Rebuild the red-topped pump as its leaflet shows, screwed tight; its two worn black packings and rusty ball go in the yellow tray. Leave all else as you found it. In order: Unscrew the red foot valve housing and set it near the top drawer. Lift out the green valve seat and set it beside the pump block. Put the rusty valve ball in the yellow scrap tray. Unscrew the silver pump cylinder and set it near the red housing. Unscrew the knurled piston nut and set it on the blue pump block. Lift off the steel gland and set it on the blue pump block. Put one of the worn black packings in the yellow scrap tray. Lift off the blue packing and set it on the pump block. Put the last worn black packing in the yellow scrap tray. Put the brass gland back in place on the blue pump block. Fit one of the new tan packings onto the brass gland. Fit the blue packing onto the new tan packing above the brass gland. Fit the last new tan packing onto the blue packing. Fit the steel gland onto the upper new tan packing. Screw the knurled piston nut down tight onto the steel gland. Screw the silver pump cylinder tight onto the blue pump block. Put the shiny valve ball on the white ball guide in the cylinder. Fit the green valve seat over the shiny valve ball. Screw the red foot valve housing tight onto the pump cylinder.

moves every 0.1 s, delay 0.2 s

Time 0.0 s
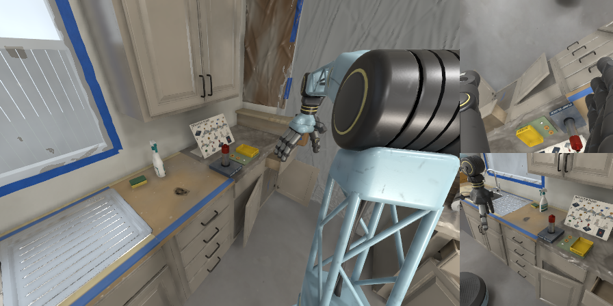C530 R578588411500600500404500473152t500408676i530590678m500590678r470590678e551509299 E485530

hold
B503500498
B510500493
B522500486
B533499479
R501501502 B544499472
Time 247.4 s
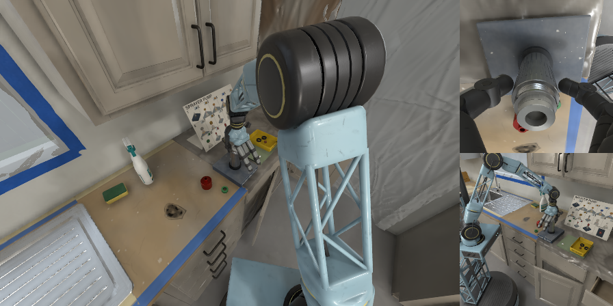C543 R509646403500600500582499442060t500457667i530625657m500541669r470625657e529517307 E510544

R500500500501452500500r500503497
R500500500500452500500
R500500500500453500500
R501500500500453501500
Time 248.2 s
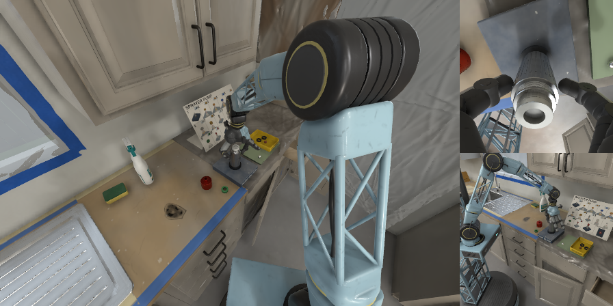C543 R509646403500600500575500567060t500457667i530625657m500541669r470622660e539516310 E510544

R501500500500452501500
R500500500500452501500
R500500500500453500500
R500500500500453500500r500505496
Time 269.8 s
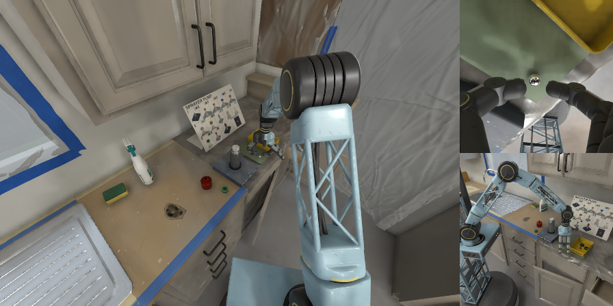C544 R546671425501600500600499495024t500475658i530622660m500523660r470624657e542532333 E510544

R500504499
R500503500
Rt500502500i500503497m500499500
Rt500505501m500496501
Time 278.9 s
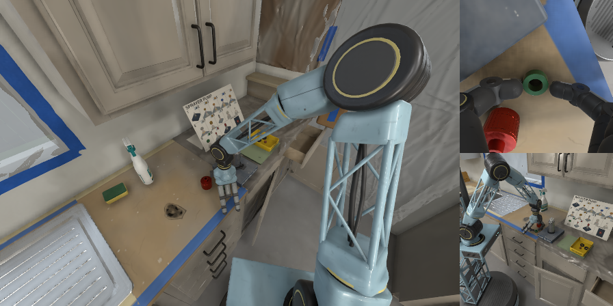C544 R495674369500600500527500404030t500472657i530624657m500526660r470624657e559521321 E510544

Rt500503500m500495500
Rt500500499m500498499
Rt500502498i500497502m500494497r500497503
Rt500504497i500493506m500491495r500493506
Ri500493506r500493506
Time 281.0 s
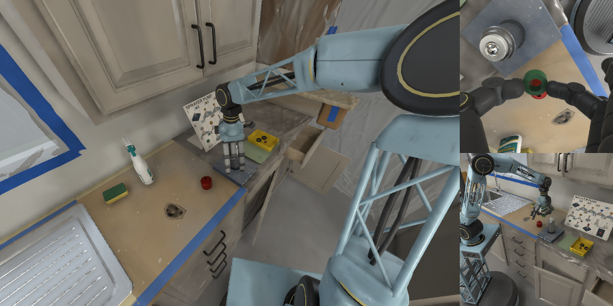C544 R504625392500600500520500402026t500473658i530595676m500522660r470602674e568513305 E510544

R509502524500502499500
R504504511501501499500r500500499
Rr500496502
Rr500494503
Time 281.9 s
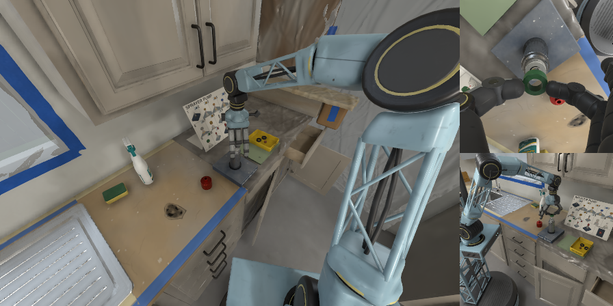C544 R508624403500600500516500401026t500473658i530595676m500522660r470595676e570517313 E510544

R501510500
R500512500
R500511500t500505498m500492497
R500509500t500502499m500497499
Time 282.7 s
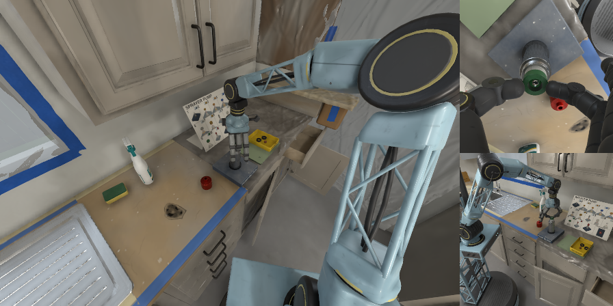C544 R509630403500600500516500401026t500473658i530595676m500522660r470595676e570518315 E510544

Rt500496500i500502499m500504500r500502499
Rt500495500i500516492m500507500r500515492
Rt500497500i500519489r500517491
Ri500516490r500516490
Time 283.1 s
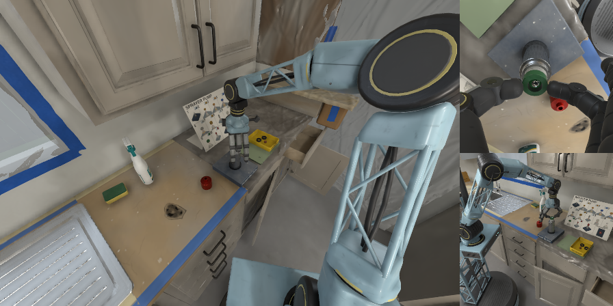C543 R509631403500600500516500401032t500470658i530596676m500525660r470596676e570518315 E510544

R499498500i500512491r500513490
R499493499i500512491r500511491
R495490496t500498500m500502500r500510492
R489488491500498500500t500495501i500506495m500505501
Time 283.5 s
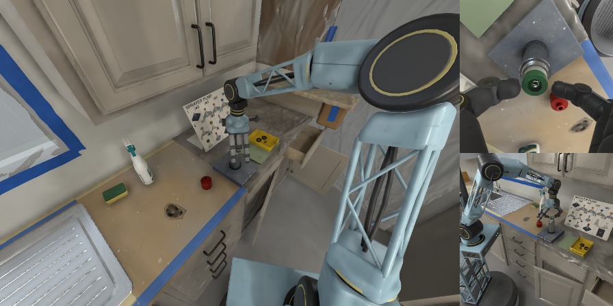C543 R509630403500600500516500401039t500468658i530617663m500530660r470617663e570518315 E510544

R480494485500496500500t500492506m500508506
R470505478500495500500t500490511m500510511
R462518472500494500500t500491512m500509511
R455529469500493500500t500494508
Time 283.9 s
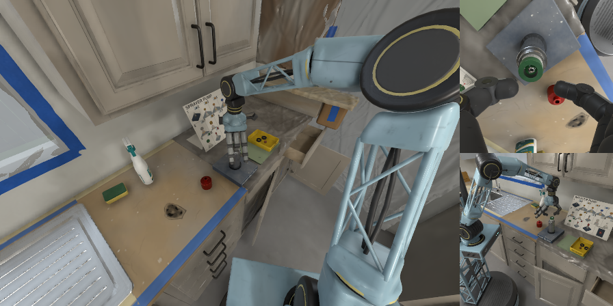C543 R503627399500600500519500402051t500462661i530625657m500537664r470625657e567516312 E510544

R453537467500492500500
R454542467500492501500t500498502e478507515
R459541470500493501500t500500499
R466537475500494501500t500501499
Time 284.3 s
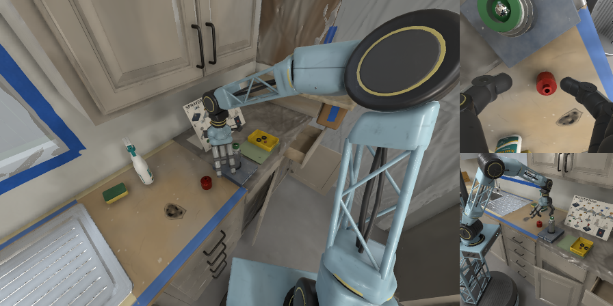C544 R486639386501600500529500404067t500454672i530625657m500544673r470625657e560518317 E510544

R476530483500496500500
R486520489
R494511495500499501500
hold
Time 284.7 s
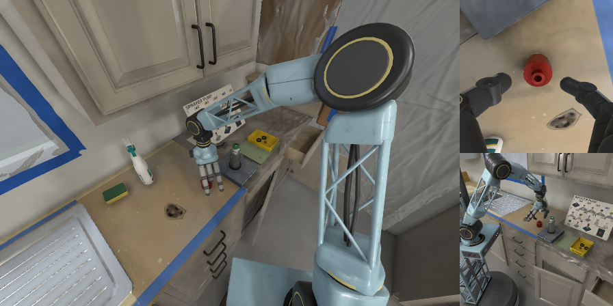C544 R473654377501600500536500407066t500454672i530625657m500544673r470625657e553522322 E510544

R501501500
hold
hold
hold
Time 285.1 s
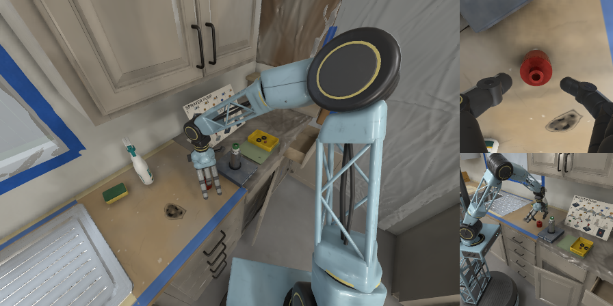C543 R472655376500600500536500407066t500454672i530625657m500544673r470625657e553522323 E510544

hold
hold
R501500500
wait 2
R500500500
hold
R500501500
R499506500
R498513499
R498524499500500499500
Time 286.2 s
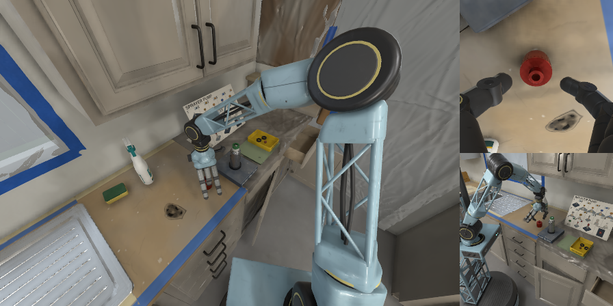C543 R472656376500600500536500407066t500454672i530625657m500544673r470625657e553523323 E510544

R499532500t500501498m500498498
R500531500t500505492m500495492
R501523500
R500512499t500504493m500496492
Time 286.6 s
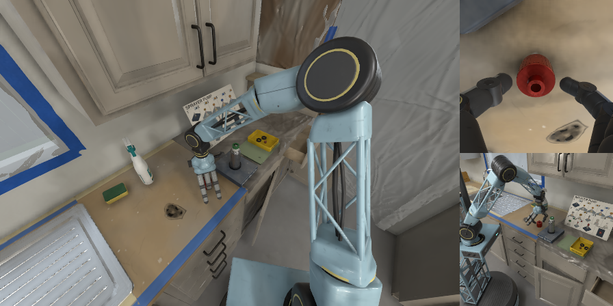C544 R472667376501600500536500407061t500456669i530625657m500541670r470625657e550527329 E510544

R500506499t500502496m500495493
R500503500t500501497m500495495
Rt500501500m500498500
Rt500503505i500497502m500493500r500497503
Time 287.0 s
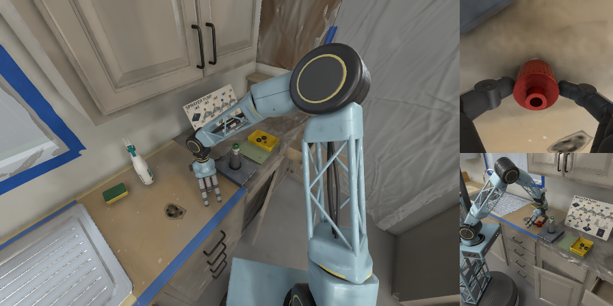C544 R472671376501600500536500407051t500461662i530625657m500535661r470625657e549529331 E510544

Rt500508504i500493506m500487498r500493506
Rt500510502i500493506m500485496r500493506
R501498500t500510499i500492506r500492506
R501494500t500511494i500492506m500484492r500492506
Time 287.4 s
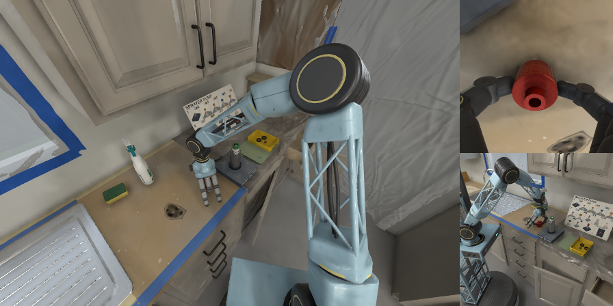C543 R472671376500600500536500407049t500462666i530619662m500534662r470619662e549529331 E510544

R501486500i500492506r500492506
R500475500i500492505r500492505
R499465500i500492505m500486494r500492505
R499458500t500512495i500493504r500494504
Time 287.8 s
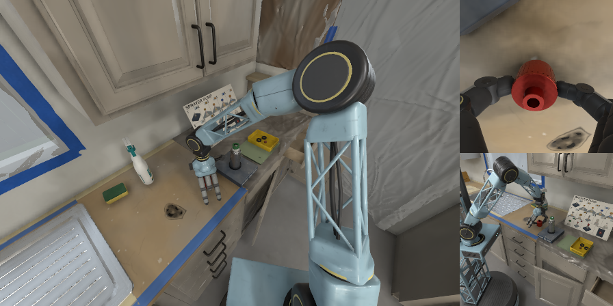C544 R472666376500600500536500407048t500461664i530610669m500533661r470610669e550526328 E510544

R501454502i500493504r500493504
R504453503
R510453508500499500500i500495502m500486495r500498501
R519454514500497500500r500498501
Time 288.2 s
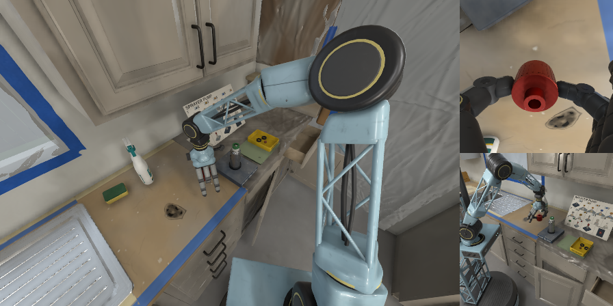C543 R472648377500600500536500407048t500462663i530601674m500533660r470601674e554520320 E510544

R530454522499495500500i500497501r500498501
R542454530499494500500i500496502
R548456535500493500500
R551463536500493500500
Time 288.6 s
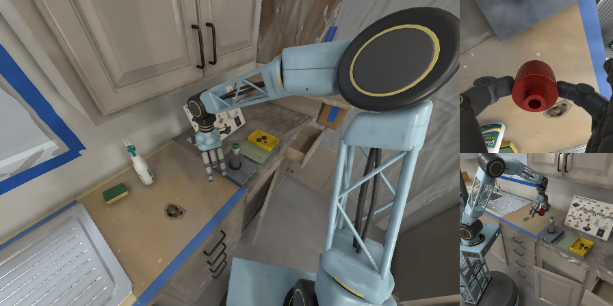C544 R483630385500600500542500409048t500462663i530597675m500533660r470599675e562516312 E510544

R548474534500494500500
R543489531500494499500e523508508
R534500525500495499500e526513515
R523506517e526515518
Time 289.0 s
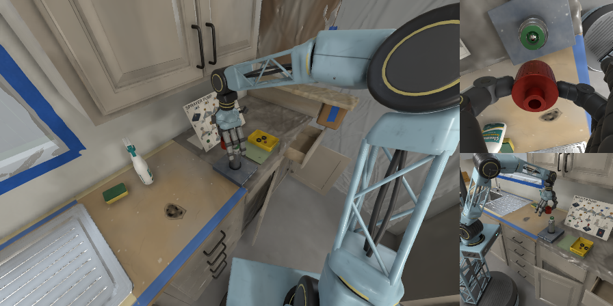C543 R502618398500600500550500413048t500462663i530594677m500533660r470599675e571516312 E510544

R513506510500499500500e520511513
Re510506506
hold
hold
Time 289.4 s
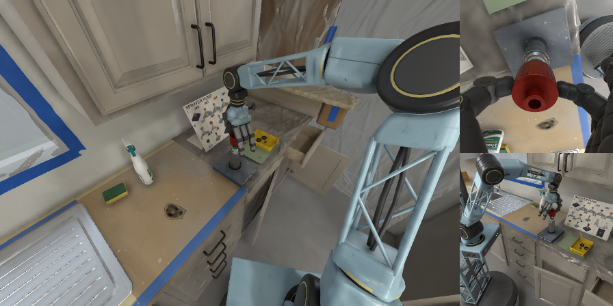C543 R509621403500600500553500415048t500462663i530594677m500533660r470599675e579521317 E510544

hold
R502501500t500512496m500487496r500498500e503502502
R502503500e507504504
R502507500r500498501e510506506
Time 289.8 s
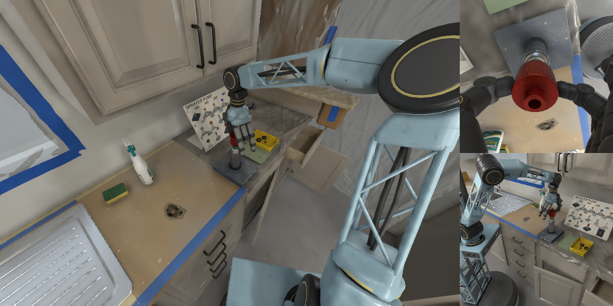C543 R509621403500600500552500415048t500462663i530594677m500533661r470598675e580521317 E510544

R501510499m500486496r500498501e509507508
R500512499
R500513500
R500513500
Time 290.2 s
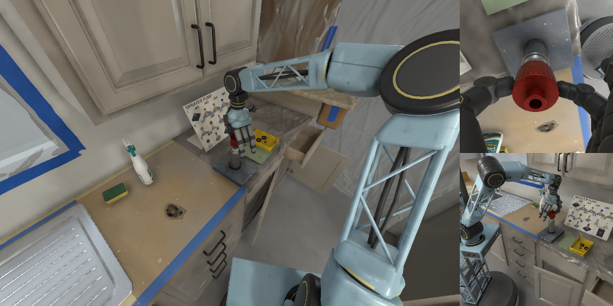C544 R509625403500600500552500415048t500462663i530594677m500534661r470596676e583524320 E510544

R500513500
R500513500
R500513499
R500511499
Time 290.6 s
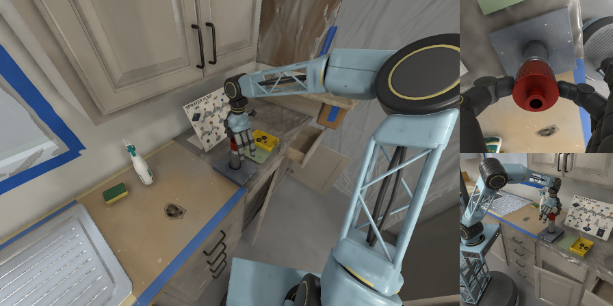C543 R509630403500600500552500415048t500462663i530594677m500534661r470595676e583525322 E510544

R500506500
R500502500
hold
R501501500
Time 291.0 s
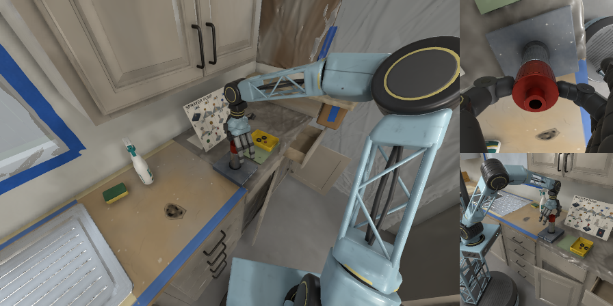C543 R509633403501600500552500415048t500462663i530594677m500534661r470595676e583526323 E510544

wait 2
R501501500500518500500
R501501500500536500500
R501501500501548500500
R501501500501550500500
R501501500500551500500
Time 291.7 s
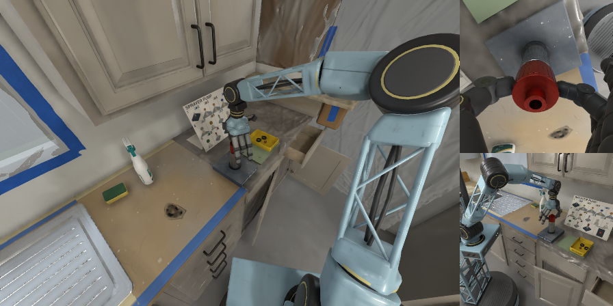C543 R509633403501600500524499403048t500462663i530594677m500534661r470595676e578523321 E510544

R501501501500551500500
R501501501500550500500
R501501500500550500500
R501501501500550500500
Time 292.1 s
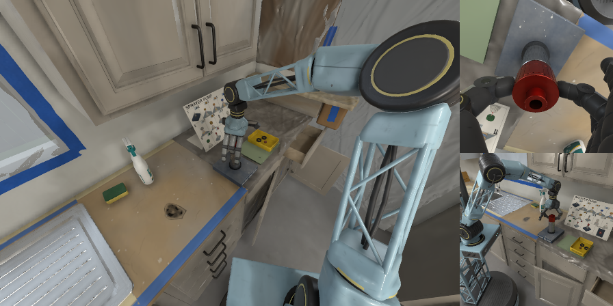C543 R509633403500600500456500410048t500463663i530594677m500534661r470595676e570519316 E510544

R501501501500551500500
R501501501500551499500
R501502501500550499500
R501502501500549499500
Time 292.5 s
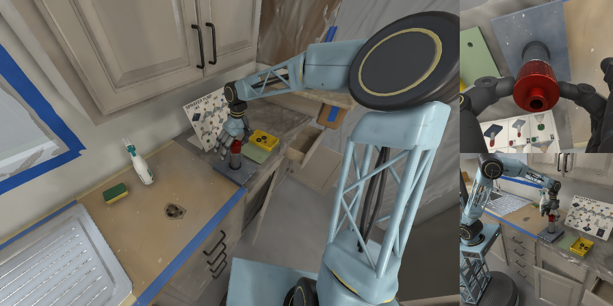C543 R509633403500600500409500459048t500463663i530594677m500534661r470595676e563516313 E510544

R501501501500549500500
R501502502500549500500
R501502501500548499500
R502502502500548499500
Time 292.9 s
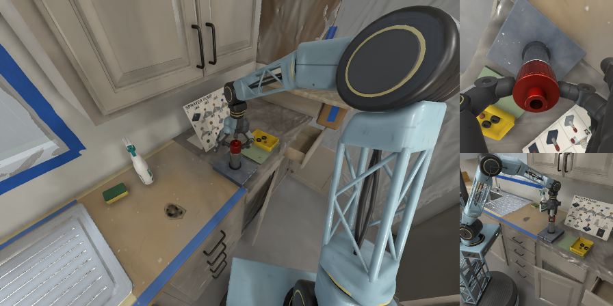C543 R508633403500600500403500525048t500463662i530594677m500534661r470595676e558515311 E510544

R502502502500549500500
R502501501500549500500
R502502501500548500500
R502502502499548499500
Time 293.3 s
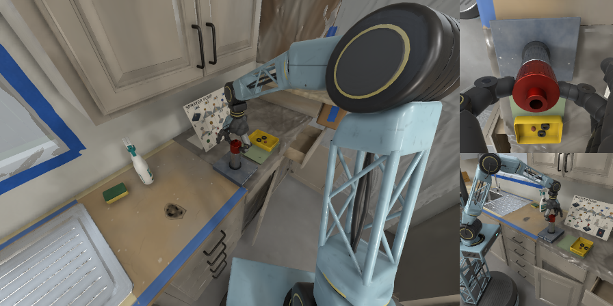C543 R508633403500600500440499580048t500463662i530594677m500534661r470595676e553514309 E510544

R502502501499548500500
R502502501499549500500e493500499
R503502501500549500500
R503502501500548500500
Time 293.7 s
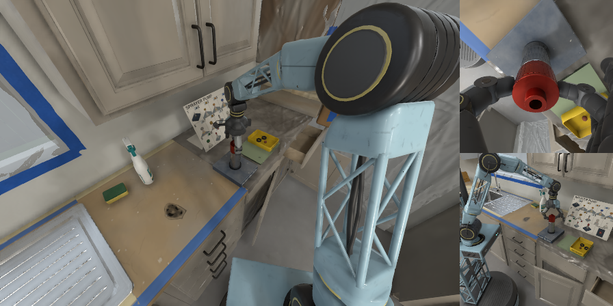C543 R509633403500600500502500600048t500462662i530594677m500534660r470595676e549513307 E510544

R503502500500548500500
R503502500499548500500
R503502500499549500500
R502502500500549500500
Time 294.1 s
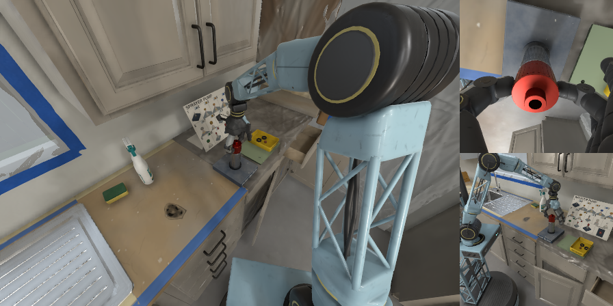C543 R509633403500600501563499577048t500462662i530594677m500533660r470595676e545513306 E510544

R502502500500548500500
R502502500500548500500
R502502500500548500500
R502502500500549500500t500512495m500487497
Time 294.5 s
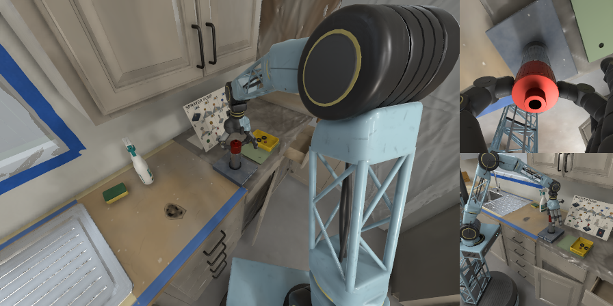C543 R509633403500600500598500522048t500462662i530594677m500533660r470595676e540513305 E510544

R502502500499549500500
R502502500499549500500
R501501500500548500500
R501501500500547500500t500507498m500493499
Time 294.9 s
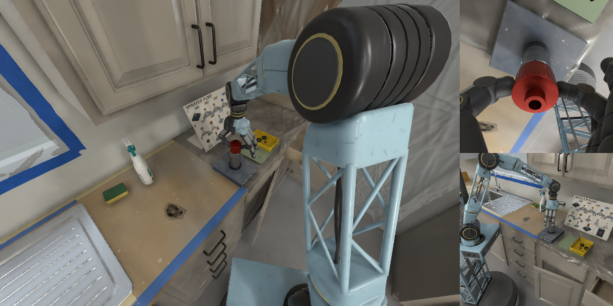C543 R509633403500600500590500456048t500462662i530594677m500533660r470595676e536513303 E510544

R501501500500546500500t500501500m500499500
R501501500500539500500t500499501m500499500
R501501500500523500500t500499502m500499500
Rt500499503m500500499
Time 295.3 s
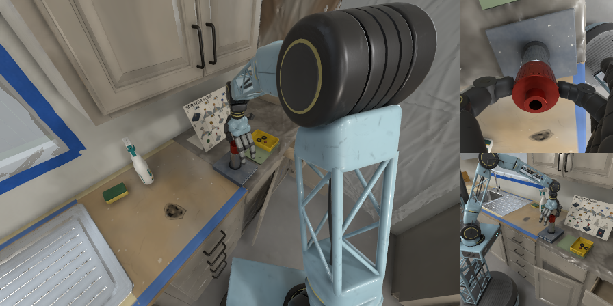C543 R509633403500600500546500411050t500461662i530594677m500535661r470595676e532513302 E510544

R501501501500501500500t500499503m500501501
Rt500495507m500504506
Ri500515492m500508512r500514492
Rt500497503i500520488m500506510r500519489
